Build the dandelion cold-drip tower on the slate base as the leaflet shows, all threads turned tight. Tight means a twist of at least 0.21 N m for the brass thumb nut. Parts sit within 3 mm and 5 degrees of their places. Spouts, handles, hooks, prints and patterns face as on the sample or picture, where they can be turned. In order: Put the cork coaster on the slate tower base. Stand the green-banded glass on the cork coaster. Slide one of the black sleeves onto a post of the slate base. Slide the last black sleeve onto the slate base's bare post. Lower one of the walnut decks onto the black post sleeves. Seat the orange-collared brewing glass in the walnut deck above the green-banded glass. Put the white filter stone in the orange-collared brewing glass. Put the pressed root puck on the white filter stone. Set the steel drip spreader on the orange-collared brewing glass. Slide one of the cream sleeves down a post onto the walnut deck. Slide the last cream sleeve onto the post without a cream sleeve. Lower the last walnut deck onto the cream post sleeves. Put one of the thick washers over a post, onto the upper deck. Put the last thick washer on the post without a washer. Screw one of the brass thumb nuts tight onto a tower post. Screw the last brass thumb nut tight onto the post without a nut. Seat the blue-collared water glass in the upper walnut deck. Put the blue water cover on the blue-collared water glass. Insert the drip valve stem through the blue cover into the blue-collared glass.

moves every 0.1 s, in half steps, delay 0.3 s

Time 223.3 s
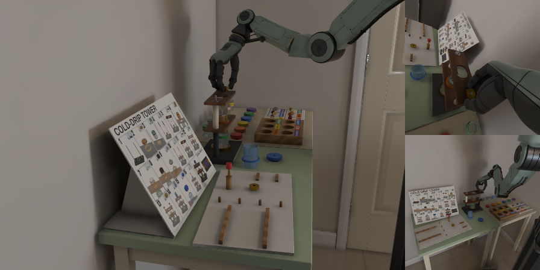C518 R520572627500600500419500442026t520533649i531578650m509579650r486549579e601534590

R500500500500522500500t502520493i498488496m499490495r500500496
R500500500500548500500t503528490i498485495m499486494
R500500498500570500500t503527490i498485495m500488495r500500496
R500498498500578500500t503528490i497483495m500488496r500500497
R498498498502578500500r500500497
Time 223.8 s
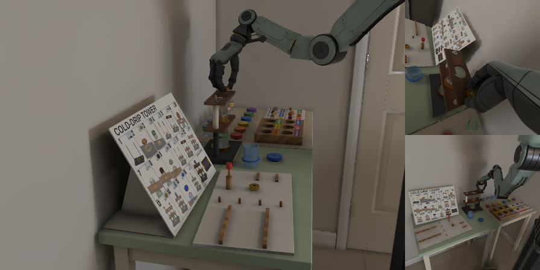C518 R520572628500600500412500453019t520537648i531576650m508574649r486549577e602536589

R498498498502576500500m499488495r500501497
R498498498502574500500t505526491i497486495m499489495r500501497
R498500500500574500500t506524492i497487495m499490496r500501497
R498498500500574500500t506522493i497488496m500491497r500501497
R498498500502572500500t506521493i497489496m500492497
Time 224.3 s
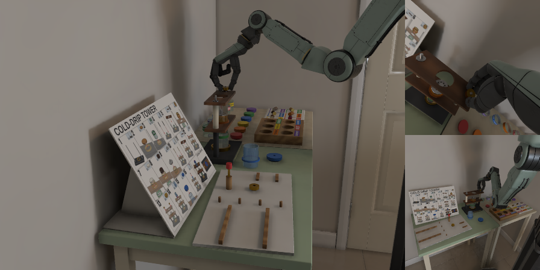C518 R520572627500600499403500524018t517537648i532574650m508574649r486549572e611547575

R496498500502570498500r500501498
R498498500502566498500r500501499
R498498502502560498500t510521494
R498498502500552500500t512522493
R496498500500546500500
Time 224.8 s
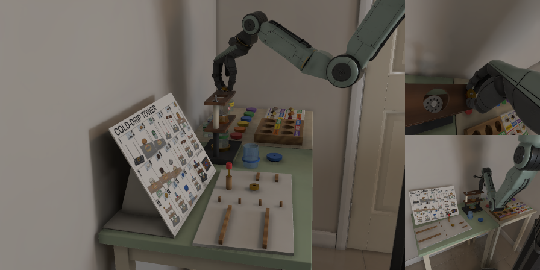C518 R519572627500600499439500579019t514536648i531573650m508575650r486551568e610550566

R494498498500544498500
R494498498500538498500t515522493m500494497
hold
R496498498500506500500t519521494i497488496
hold
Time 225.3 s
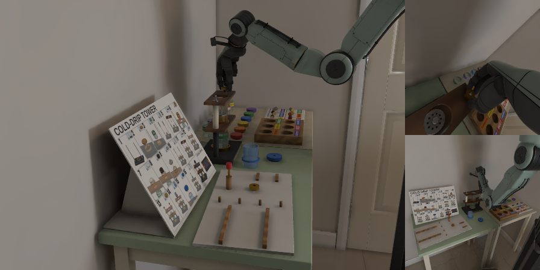C518 R520572627500600500481500598016t511537647i531573650m508572649r486551568e603547564

Rt521522494
hold
R498500500500500500500
hold
hold
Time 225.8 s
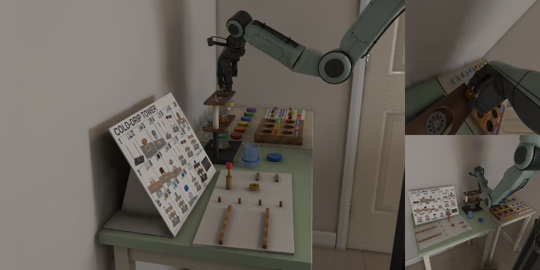C518 R520572627499600500486500599016t510537647i532574650m508572649r486551568e602546564

hold
Rt513516496i497490497m499496499
Rt505505499i499497499m500499499
Rt500499500i500500499m500501500
Ri500501500
Rt501499500m500502500
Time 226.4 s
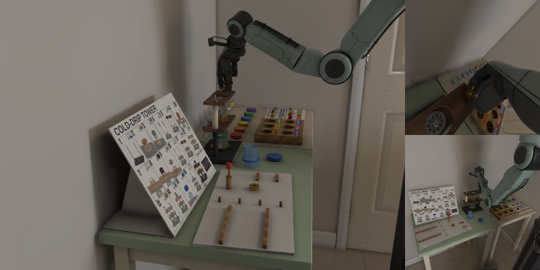C518 R520572627499600501485499599016t511538647i532574650m508571648r486551568e602546563

Ri500501500
Rt502497500i500502500m500504500
Rt504493501i500507500m500507501r500499503
Rt508491501i499508500m500509501r500497507
Rt507495501i499505500r500497508
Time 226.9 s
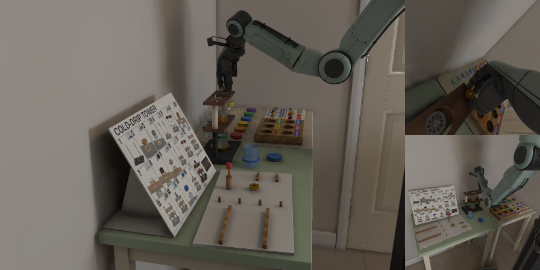C518 R520572627499600500486499599021t510535647i532577650m508574648r486551568e602546564

Rt505499501r500498507
Rt502501500r500500505
R500496498
R498478498500502498500r500500502
R498458494
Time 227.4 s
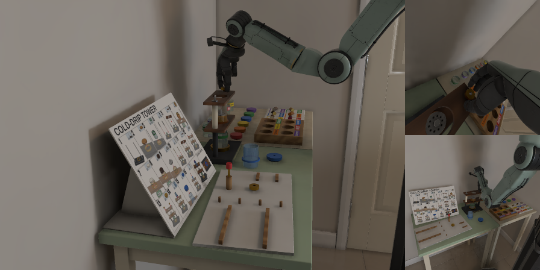C518 R520572627499600500486500599037t518528649i531584650m508583649r487548577e601546564

R503450468498496500500r500500501
R511458437498490500500
R516478415500486500500
R518500403500484498500
R516514399500486498500
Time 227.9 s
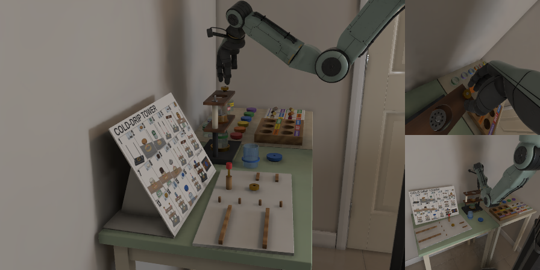C518 R520564623499600500484500599036t519528648i531584650m508583649r487548579e599545563

R516522399500486498500
R516528401498486498500
R516530403498486500500
R516534403498486500500
R516536403498486500500
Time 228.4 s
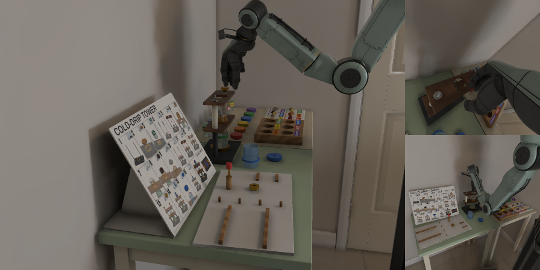C518 R524565596500600501471499596036t519528648i531584650m508583649r486548580e608552552

R516538405498486500500
R516542407498486498500
R514546409498486498500
R514548411498486500500
R514552411498486500500
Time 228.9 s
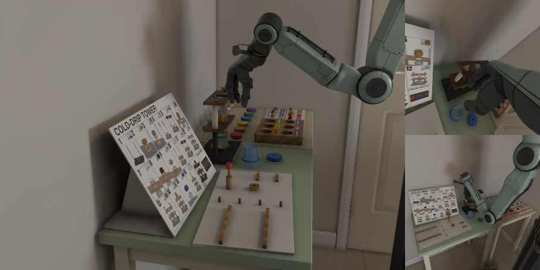C518 R529575570500600500458500591036t519528648i531584650m508583649r486548580e620557542

R514554413498486500500
R512560419500486500500
R513564423500486500500
R513570427498488500500
R511574431498488500500
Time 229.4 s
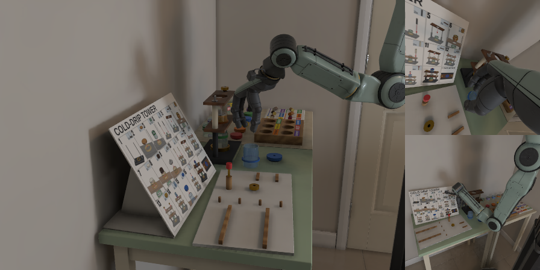C518 R532587547500600500448500585036t519528648i531584650m508583649r486548580e631559538

R510580444498488500500
R506582458498488500500
R505570474498492500500
R501552488498494500500
R500528496
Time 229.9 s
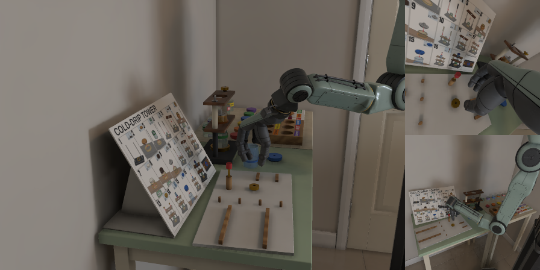C518 R536610527500600501437500578036t519528648i531584650m508583649r486548580e637560536

R500508500
hold
hold
hold
hold
R498500502
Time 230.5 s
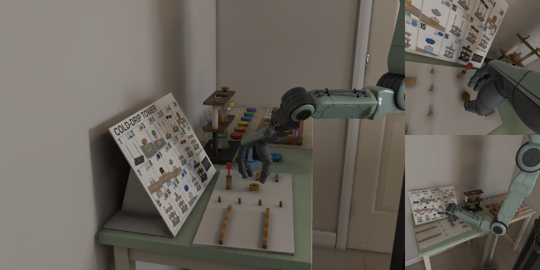C518 R536619524500600500434500575036t519528648i531584650m508583649r486548580e639560536

hold
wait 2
R500514498
R500528498
R500532500500500502500
R500528500
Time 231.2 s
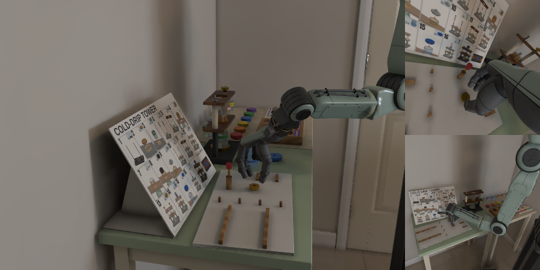C518 R536619524500600500434500575036t519528648i531584650m508583649r486548580e639560537

R502518500
R500504500
hold
hold
Rt501501501i500498500m500499501
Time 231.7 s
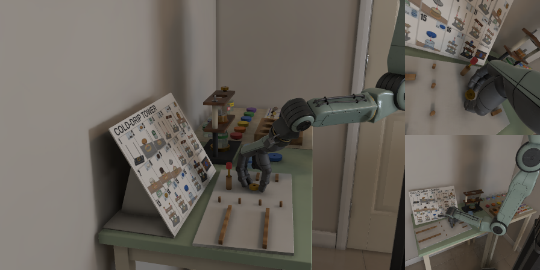C518 R536626524500600500434500575036t519528648i531584650m508583649r486548580e638560536

Rt501504501i500494500m500496501
Rt500505500
Rt500506500i500494500m500494500
Rt500506500i500494500m500494500
Rt500505500i500494500m500494500
Rt500500499i500499500m500497500
Rt501506498i499497499m500498498r500500499
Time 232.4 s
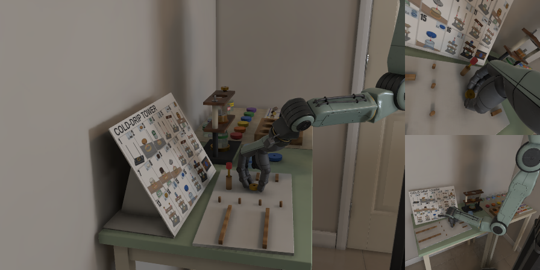C518 R536626524500600500434500575027t519533649i531578650m508579650r486548580e639560536

Rt501511497i499496498m500497498r500500497
Rr500500496
hold
Ri499495499r500500497
Rr500500497
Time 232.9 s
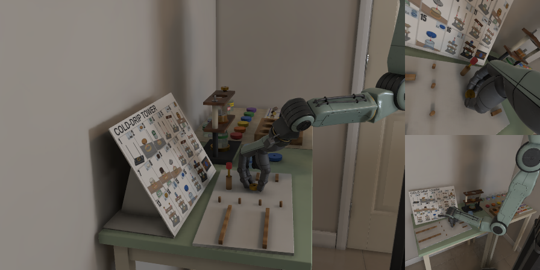C518 R536626524500600500434500575022t519534649i531575650m508575650r486548579e639560536

Rr500500497
Rr500501497
R500496500r500501497
R500476500500496500500
R498454504500488500500r500501497
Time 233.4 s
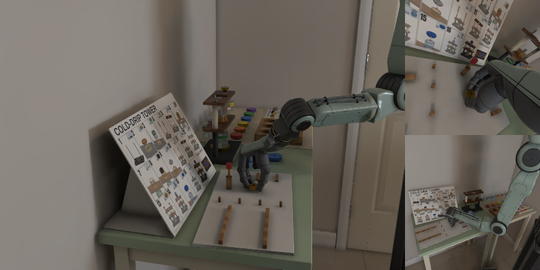C518 R536626524500600500434500575022t520535649i531576650m508575650r487548573e639560536

R495434512500478500500
R493424520500470500500
R489424530500464500500t501510497i499494498m500496498r500502499
R484430537500464500500t501512497i499493498m500495498
R482436541500464500500r500501499
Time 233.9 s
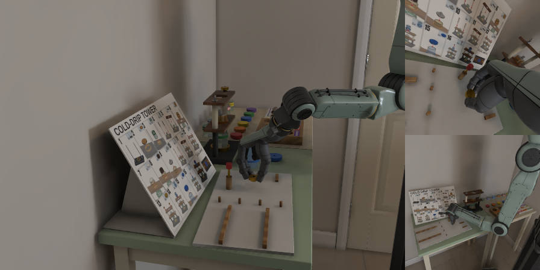C518 R535619525500600500429500571022t520535649i531576650m508575650r486550569e641561538

R482444543500464500500
R480448545502464500500
R478450547502464500500
R478452549500464500500
R478454551500464500500
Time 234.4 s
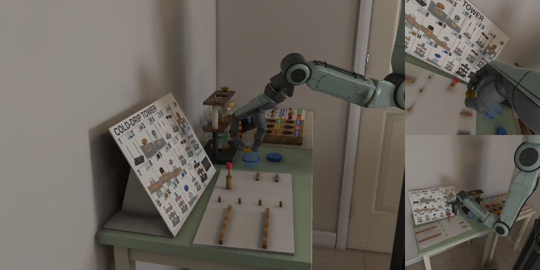C518 R531598535500600499408500540021t520535648i531576650m508575650r486552567e643561540

R478458551500464500500
R476458551500464500500
R476462553502464500500
R476464553502464500500
R476464553500464500500
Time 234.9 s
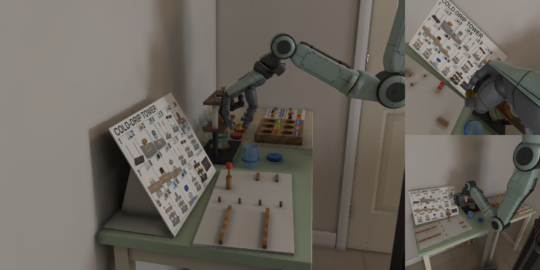C518 R525586547500600500400500510021t520535648i531576650m508575650r486552567e635560543

R476464555500464500500
R476468555500464500500
R476470555500464498500
R476470555500464498500
R476472555500464500500
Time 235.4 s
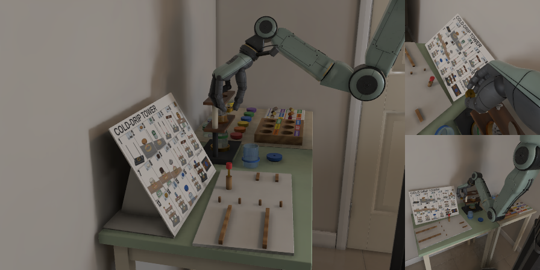C518 R518575564500600500404500472021t520535648i531576650m508575650r486552567e619556552

R476474555500466500500
R476478553500468500500
R482486543500472500500
R487494531502480500500
R493498514502490500500
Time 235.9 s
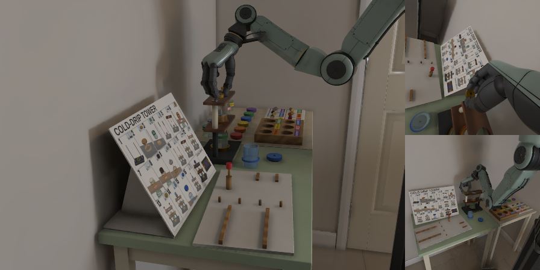C518 R512567579500600500420500440021t520535648i531576650m508575650r486552567e602546566

R498498504
Rt500510498i499494498m500496499
Rt500508498i499495498m500497499
hold
Ri499495499
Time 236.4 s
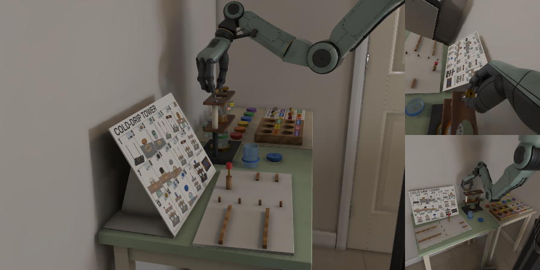C518 R508565586500600500430500428021t520535648i531576650m508575650r486552567e595540572

hold
R502502498
hold
hold
hold
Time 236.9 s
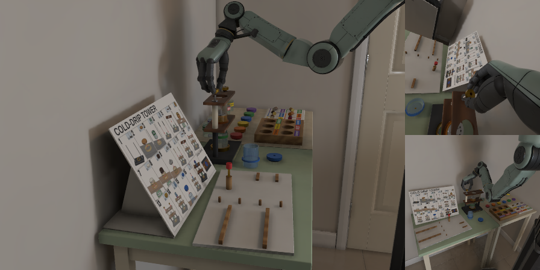C518 R508566586500600500430500428022t519535649i531576650m508575650r486552567e595540572

R500502500498500500500
R500506500496500500500
R500508500496500498500
R502510500
R500510500
R500512500
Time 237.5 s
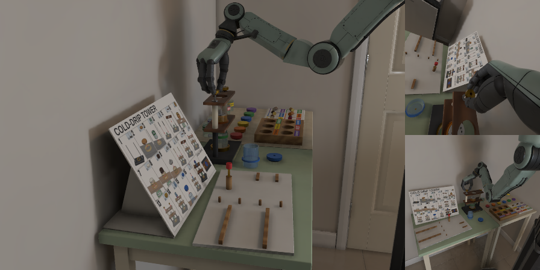C518 R509567586500600499430499428022t519535649i531576650m508575650r486552567e596540572

R500510500
R500510500
R500508500
hold
hold
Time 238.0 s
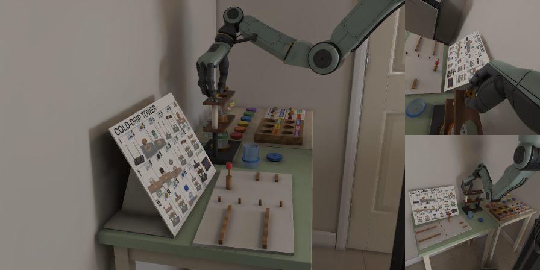C518 R509570586501600498430499428022t519535649i531576650m508575650r486552567e596540572

R500500500500536500500
R500502500500572500500
R502500498502582500500
R502500498502580500500t502510498i499494498m500496499
R500502498500578502500t503512498i499493498m499494498
